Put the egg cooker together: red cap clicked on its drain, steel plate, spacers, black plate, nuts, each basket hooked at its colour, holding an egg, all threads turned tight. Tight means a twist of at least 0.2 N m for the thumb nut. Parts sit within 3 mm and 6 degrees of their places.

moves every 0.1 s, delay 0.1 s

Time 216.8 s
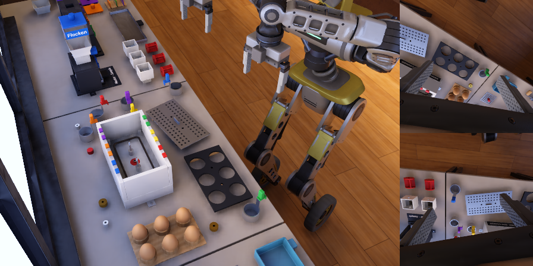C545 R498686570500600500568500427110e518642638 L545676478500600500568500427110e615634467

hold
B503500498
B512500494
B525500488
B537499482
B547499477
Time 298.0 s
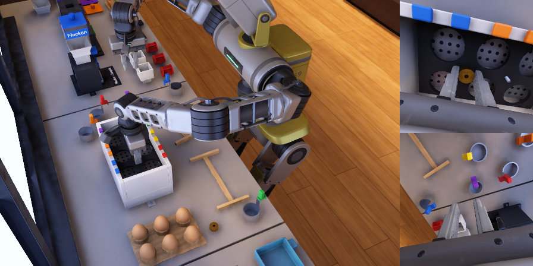C545 R441713544498600506406500467026e460661610 L452740462500600500471500596026e507662422

L499500500500554501500
L499500500500553501500
L499500500500553501500
L499500500500554501500
L499500500500554501500
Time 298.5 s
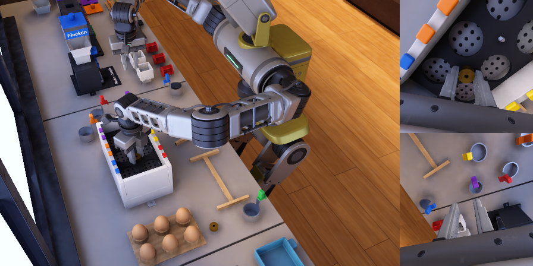C545 R441713544498600506406500467026e460661610 L452740462500600500566500575026e507665421

L499500500500553501500
L500499500500553501500e501503498
L500499500500554501500
L500499501500554501500
L500500501500553501500
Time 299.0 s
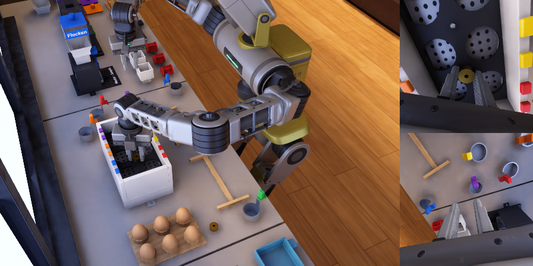C545 R441713544498600506406500467026e460662610 L452740462500600500599500484026e507668419

L500500500500553501500
L500500500500554500500e500503499
L500500500500554500500
L500499500500554501500
L500499500500553501500
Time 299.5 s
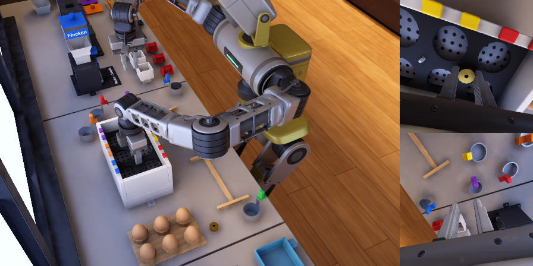C545 R441713544498600506406500467026e460661610 L451740462500600500539500408026e507671419

L500500500500551500500
L500499500500538500500
L500499500500523500510e501497500
L500499500500511500500
hold
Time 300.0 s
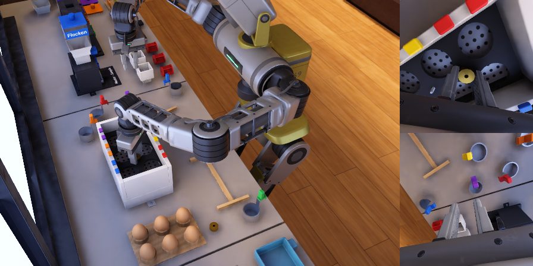C545 R441713544498600506406500467026e460662610 L451740462500600500463500407026e507673418

hold
hold
hold
L500501500500477500500
L500501500500454500500
L500500500500446500500
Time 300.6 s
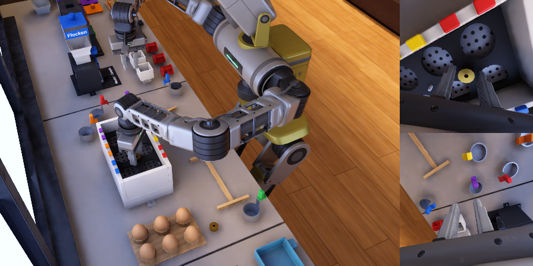C545 R441713544498600506406500467026e460662610 L451740462500600500483500401036e507672418

L500500500501446500500
L500500500501446500500
L501500500500445499500e500492502
L500500501500445499500
L500499500500445500500
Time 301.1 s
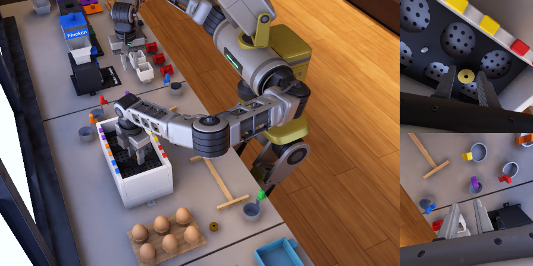C545 R441713544498600506406500467026e460662610 L452740462500600500576500435036e507670419

L500500499500446500500
L500500499500446500500
L500500500501445500500
L500500500501445500500e500492502
L500500500500446500500
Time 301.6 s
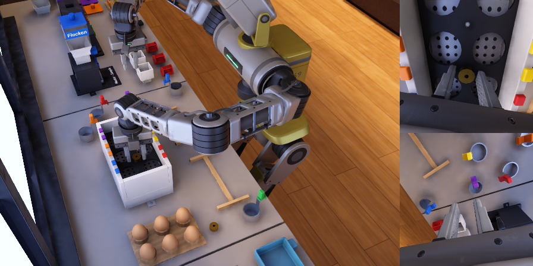C545 R441713544498600506406500467026e460662610 L452740462500600501595500531036e507668419

L500500501500446500500
L500500501500445500500
L500500500500445499500
L500500500500446499500e500492504
L500500500500446500500
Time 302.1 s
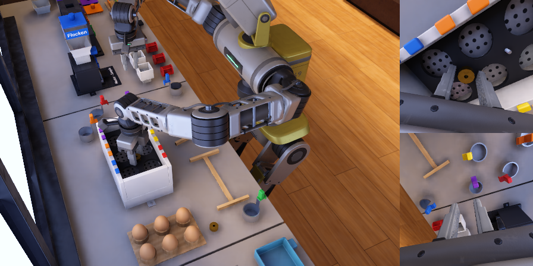C545 R441713544498600506406500467026e460661610 L452740463500600500522500597036e507664421

L500499500500445500500
L500500500501445500500
L500500499500446500500e500489505
L500500500500446499500
L500500501500446500500
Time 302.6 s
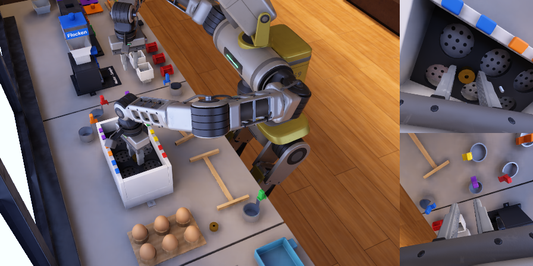C545 R441713544498600506406500467026e460662610 L452740462500600500428499570036e507659423

L500501500500445500500
L500500500500445500500
L500499500500446500500
L500499500501446500500
L500500500501449499500e499489509
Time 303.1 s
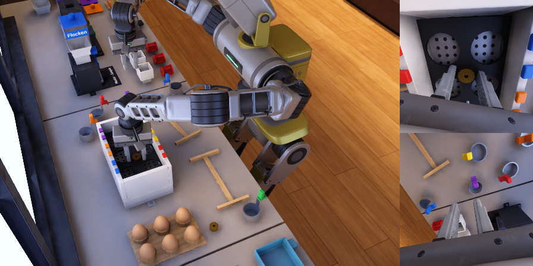C545 R441713544498600506406500467026e460662610 L451740462499600500403499475036e506654427

L500500500500468499500
L500500500500489500500
hold
L500500499500500500464
hold
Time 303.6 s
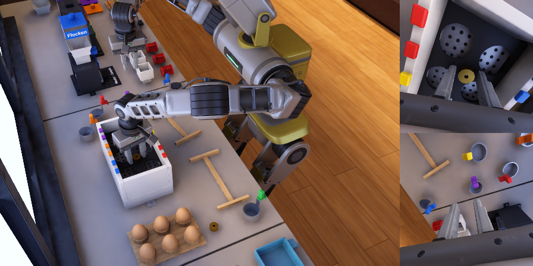C545 R441713544498600506406500467026e460661610 L452740462500600501420500440036e506651429

hold
hold
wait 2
L500500500500523500500
L500500500500545500500
L500500500500553501500
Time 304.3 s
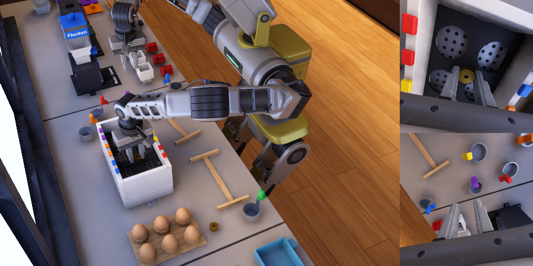C545 R441713544498600506406500467026e460661610 L452740462500600501408500460025e506652428

L500500500500553501500
L500500500500553501500
L500500500500553501500
L500500500500554501500
L500500500500554500500
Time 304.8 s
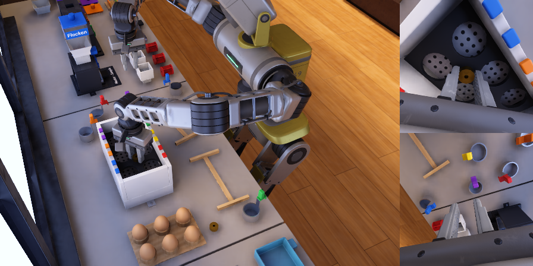C545 R441713544498600506406500467026e460661610 L452740462500600501417499555025e506658424

L500500500500553500500
L500500500500553501500e501505497
L500500500500553501500
L500500500500554500500
L500500500500554500500
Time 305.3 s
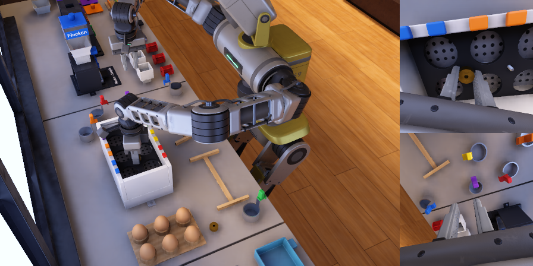C545 R441713544498600506406500467026e460662610 L451740462499600501502499600025e507662422

L500500500500553500500
L500500500500553501500
L500500500500553501500e501505497
L500500500500554500500
L500500500499551500500
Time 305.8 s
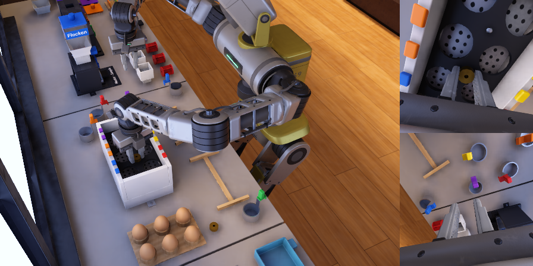C545 R441713544498600506406500467026e460662610 L452740463500600501586500552024e507666420

L500500500500538501500
L500500500500525501500
L500500500500519501500
L500500500500518501500
L500500500500518501500e500499500
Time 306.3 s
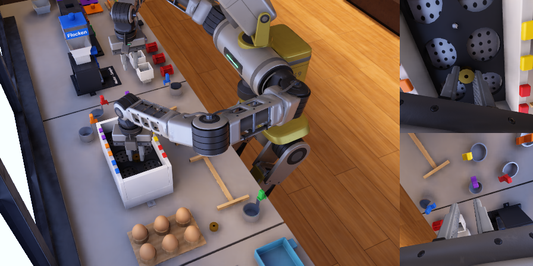C545 R441713544498600506406500467026e460662610 L452740463500600501600500495024e507669419

L500500500500520501500
L500500500500532501500
L500500500500546501500
L500500500500552501500
L500500500500553501500
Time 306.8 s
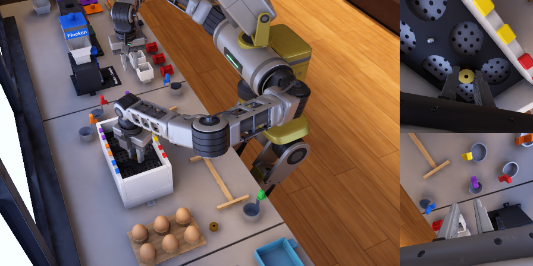C545 R441713544498600506406500467026e460662610 L452740463500600501578500438024e507670419

L499500500500553501500e501501499
L499500500500554501500
L499500500500554501500
L499500500500551501500
L499500500500538501500
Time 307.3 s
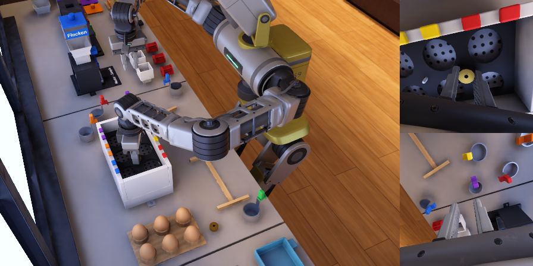C545 R441713544498600506406500467026e460662610 L452740462500600500490500401024e507672418

L499500500500523501512
L499500500500510501500
hold
hold
L501500500500500500500
hold
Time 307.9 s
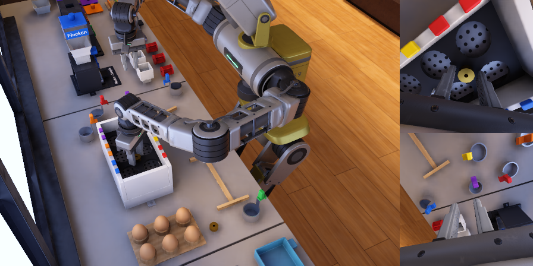C545 R441713544498600506406500467026e460662610 L451740462499600500461500408036e507673418

hold
hold
L500500500500478500500
L500500500500456500500e500495501
L500500500501449500500
L500500500501448500500
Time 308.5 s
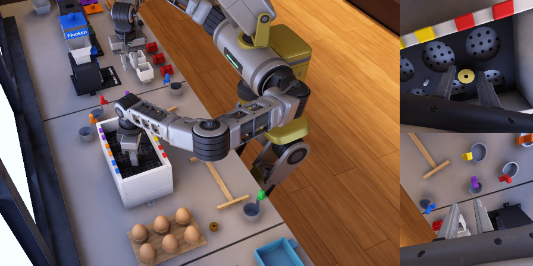C545 R441713544498600506406500467026e460662610 L452740462499600500501500400036e507672418

L500500500500448499500
L500500501500448499500e498495503
L500500501500448500500
L500500500500448500500
L500500499501448500500e501493501
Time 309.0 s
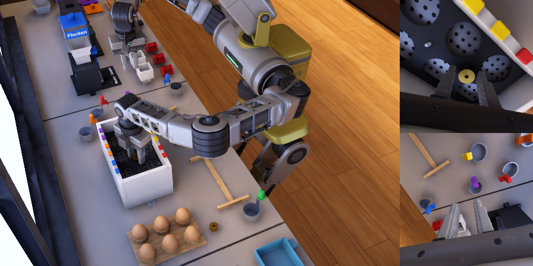C545 R441713544498600506406500467026e460661610 L452740463500600500584500446036e507670419

L499500499501448500500
L500500500500448500500
L500500500500448500500
L500500500500448500500
L500500500500448499500
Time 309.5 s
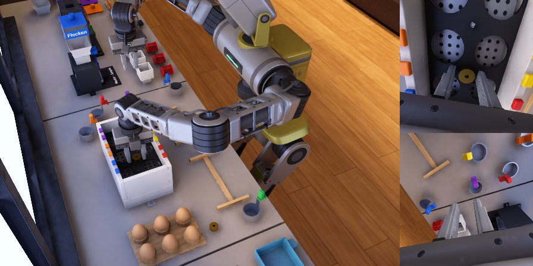C545 R441713544498600506406500467026e460662610 L451741462499600500592500539036e507667420

L500500500501448500500e500491503
L500500500500448500500
L500499501500448500500
L500500500500448500500
L500500500501448500500
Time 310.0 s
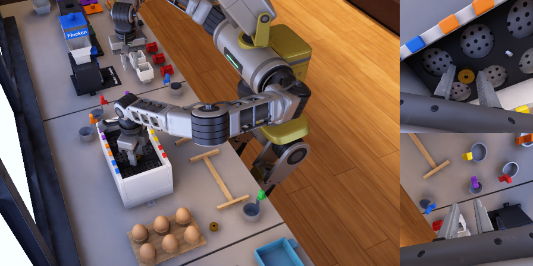C545 R441713544498600506406500467026e460662610 L451740463499600500518500598036e507664421

L501500500501448500500
L500500500500448499500
L500500500500448499500
L500500500500448500500e499489506
L500500500500452500500
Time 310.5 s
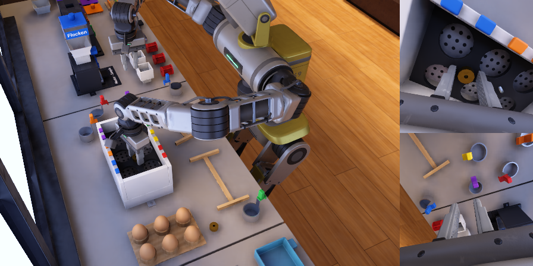C545 R441713544498600506406500467026e460662610 L451741462500600501428499570036e507661423

L500500500500470500500
hold
hold
L500499500500500500464
hold
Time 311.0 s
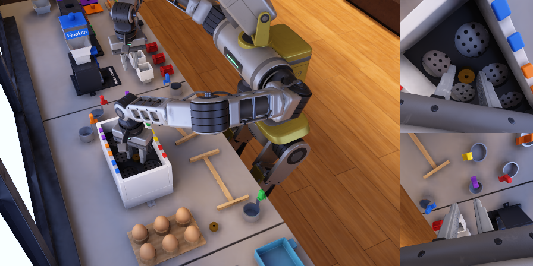C545 R441713544498600506406500467026e460661610 L452741462499600500408499540036e506658424

hold
hold
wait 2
L500500500500523500500
L500500500500545500500
L500500500500553500500
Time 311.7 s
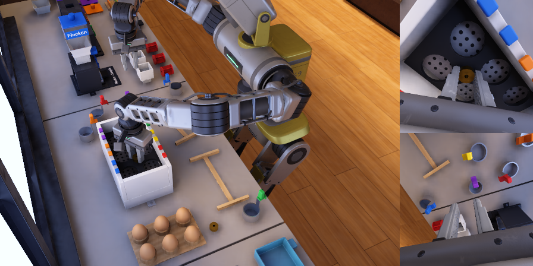C545 R441713544498600506406500467026e460661610 L452740463500600501420499560024e507658424

L500500500500554500500
L500500500500554501500
L500500500500554501500e501505497
L500500500500554501500
L500500500500554501500
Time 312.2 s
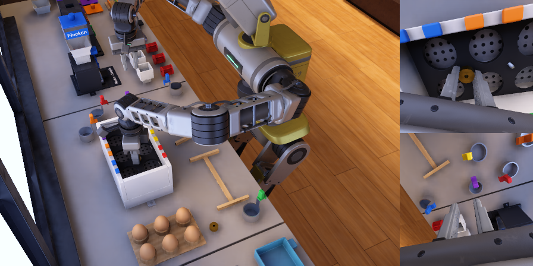C545 R441713544498600506406500467026e460661610 L452741462500600501508499600024e507663421

L500500500500554501500
L500500500500552501500
L500500500500541501500
L500500500500529501500
L500500500500523501500
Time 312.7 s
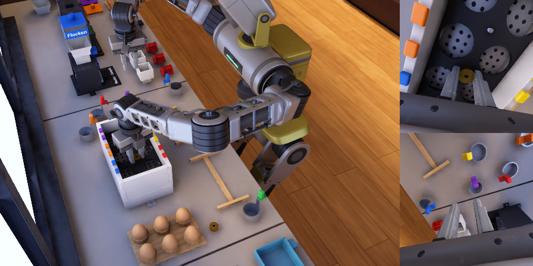C545 R441713544498600506406500467026e460662610 L452741462500600501582499557024e507667420

L500500500500522501500
L500500500500523501500e500499500
L500500500500523501500
L500500500500523501500
L500500500500522501500
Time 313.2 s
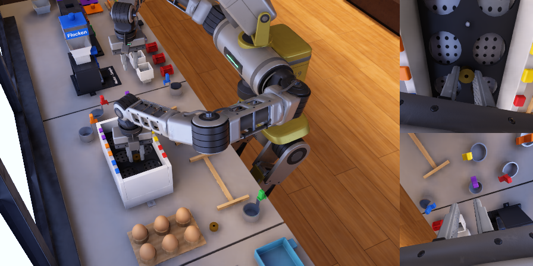C545 R441713544498600506406500467026e460661610 L452741462500600501598500518024e507668419

L500500500500516501500
L500500500500511501500
L500500500500509501500
L500500500500508501500
L500500500500508501500
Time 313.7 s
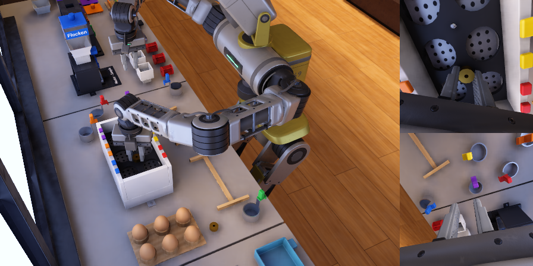C545 R441713544498600506406500467026e460661610 L452741462500600501600500494024e507669419

L500500500500509501500
L500500500500509501500
L500500500500509501500
L500500500500499500500
hold
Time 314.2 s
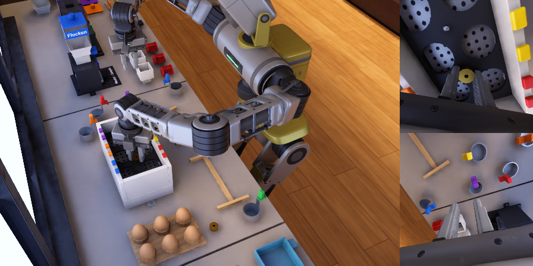C545 R441713544498600506406500467026e460661610 L452741462500600501598500481024e507669419

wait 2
L500500500500499500500
hold
L500500500500503500500
L500500500500507500500
L500500500500511500500
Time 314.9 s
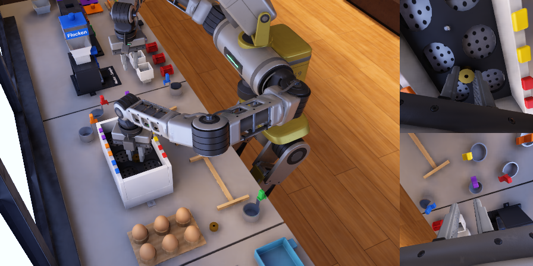C545 R441713544498600506406500467026e460661610 L452741462500600501598500482024e507669419

L500500500500512500500
L500500500500509500500
hold
hold
L500500500500502500512
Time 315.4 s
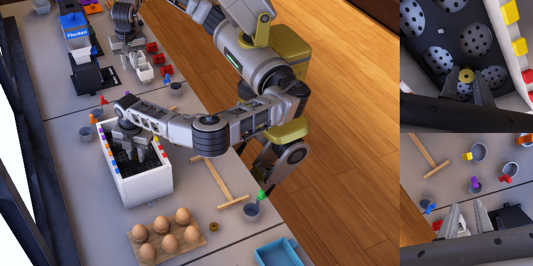C545 R441713544498600506406500467026e460661610 L452741462500600501596500471024e507670419

hold
hold
hold
hold
L500494500
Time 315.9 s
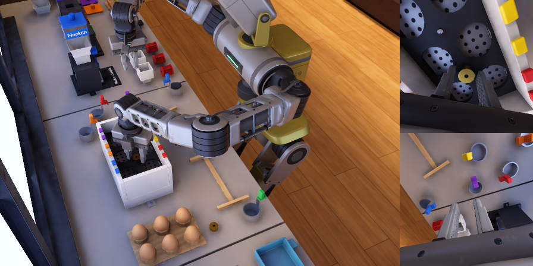C545 R441713544498600506406500467026e460661610 L452741462500600501595500469036e507670419

L500487500
L502477498500498500500
L506470496500495500500
L513473490500489500500
L520482484500483500500
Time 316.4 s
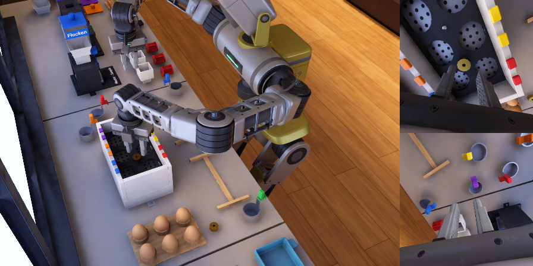C545 R441713544498600506406500467026e460661610 L453730461500600501597500474036e509665418

L528492478500476500500
L535499473500470499500e534492475
L539502470500467499500e539494475
L540503469500466500503e543498475
L540503469500466500500e545502477
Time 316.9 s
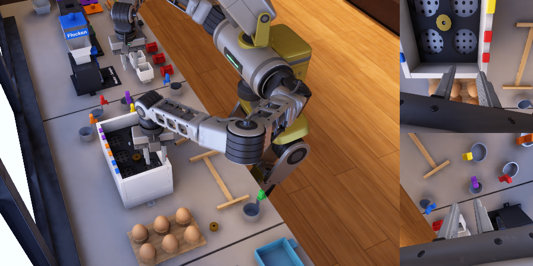C545 R441713544498600506406500467026e460662610 L471727447500600501597500526037e526661406

L540503469500466499500e547503480
L539503469500466499500
L539502469500466499500
L540503469500466499500
L540504470499466499500
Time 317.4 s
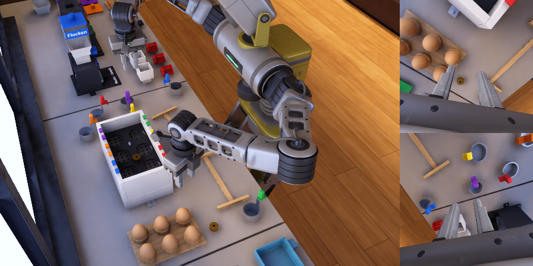C545 R441713544498600506406500467026e460662610 L493729430499600501561500579039e552664395

L536512472499469499500
L532521475500472499500
L525533481500478499500
L517540487500485500500
L510540492499492500500
